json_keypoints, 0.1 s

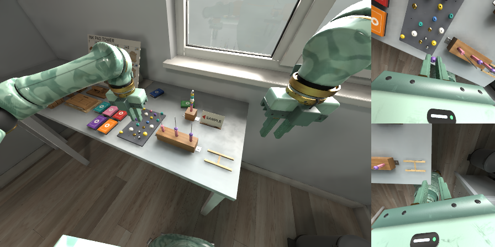R 440 -188 212, 0 0 -100, 0 -100 0, 26. L 510 245 135, 1 0 -100, 0 -100 0, 14. Base. Camera 206 11 475, 66 9 -74, 14 -99 0
{"right": {"points": [440.0, -188.0, 332.2, 439.6, -164.3, 212.3, 439.6, -210.8, 212.1]}, "left": {"points": [508.4, 245.5, 255.0, 510.0, 228.6, 135.0, 509.9, 262.4, 135.0]}, "base": [0.0, 0.0, 0.000]}

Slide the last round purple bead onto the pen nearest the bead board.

{"right": {"points": [440.0, -188.4, 332.1, 439.6, -164.5, 212.2, 439.6, -211.0, 212.0]}, "left": {"points": [517.1, 210.4, 287.4, 518.6, 195.3, 167.4, 518.6, 225.2, 167.4]}, "base": [0.0, 0.0, -0.001]}
